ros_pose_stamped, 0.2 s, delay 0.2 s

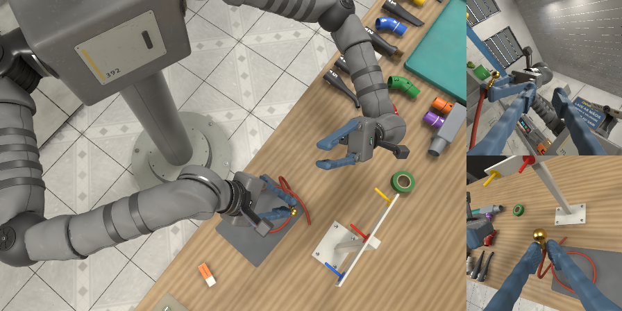R 582 138 245, 35 63 -70, 56 -74 -38, 9. L 537 257 305, -1 -86 51, -70 37 61, 26. Camera 635 -16 1025, -26 14 -96, 51 86 -2
right_pose: {position: {x: 0.5819, y: 0.1385, z: 0.2446}, orientation: {x: -0.893, y: -0.230, z: -0.266, w: 0.282}}
right_gripper: {position: 0.0085}
left_pose: {position: {x: 0.5367, y: 0.2565, z: 0.3051}, orientation: {x: 0.458, y: -0.189, z: 0.326, w: 0.805}}
left_gripper: {position: 0.0265}

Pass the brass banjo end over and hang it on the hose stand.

right_pose: {position: {x: 0.6419, y: 0.1323, z: 0.2328}, orientation: {x: -0.937, y: -0.162, z: -0.280, w: 0.133}}
right_gripper: {position: 0.0076}
left_pose: {position: {x: 0.5367, y: 0.2564, z: 0.3049}, orientation: {x: 0.458, y: -0.189, z: 0.326, w: 0.805}}
